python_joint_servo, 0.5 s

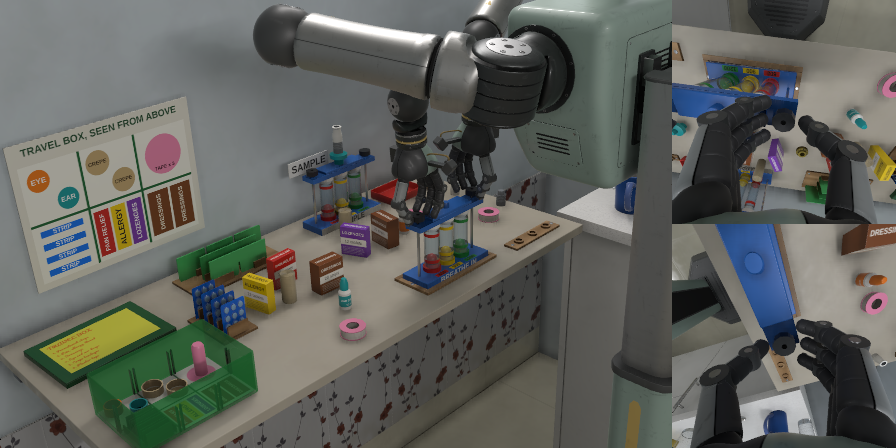R joints 116 16 -127 129 -54 -2 -152, 387 -87 1065, 7 -1 -100, 97 -21 7, 36, tips 0 -27 145, 23 22 146, 0 27 147, -23 23 146. L joints 102 28 -112 127 -66 -2 98, 387 82 1066, 0 -7 -100, -3 100 -7, 35, tips 0 26 145, 23 -23 146, 0 -26 147, -23 -23 146. Torso joints 900. Base. Camera -643 1193 1759, 68 -59 -42, -68 -73 -6
right.servo_j([2.021, 0.280, -2.218, 2.256, -0.943, -0.028, -2.651])
right.gripper.move(0.036)
right.move_thumb(0.000, -0.027, 0.145)
right.move_index(0.023, 0.022, 0.146)
right.move_middle(0.000, 0.027, 0.147)
right.move_ring(-0.023, 0.023, 0.146)
left.servo_j([1.785, 0.480, -1.959, 2.211, -1.155, -0.027, 1.719])
left.gripper.move(0.035)
left.move_thumb(0.000, 0.026, 0.145)
left.move_index(0.023, -0.023, 0.146)
left.move_middle(0.000, -0.026, 0.147)
left.move_ring(-0.023, -0.023, 0.146)
torso.move(0.900)
base.move(0.000, 0.000, 0.000)

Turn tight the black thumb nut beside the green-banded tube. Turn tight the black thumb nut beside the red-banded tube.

right.servo_j([2.020, 0.279, -2.214, 2.261, -0.947, -0.029, -2.623])
right.gripper.move(0.025)
right.move_thumb(0.000, -0.023, 0.145)
right.move_index(0.023, 0.020, 0.146)
right.move_middle(0.000, 0.020, 0.147)
right.move_ring(-0.023, 0.020, 0.146)
left.servo_j([1.787, 0.484, -1.960, 2.210, -1.153, -0.022, 1.693])
left.gripper.move(0.024)
left.move_thumb(0.000, 0.022, 0.145)
left.move_index(0.023, -0.020, 0.146)
left.move_middle(0.000, -0.021, 0.146)
left.move_ring(-0.023, -0.020, 0.146)
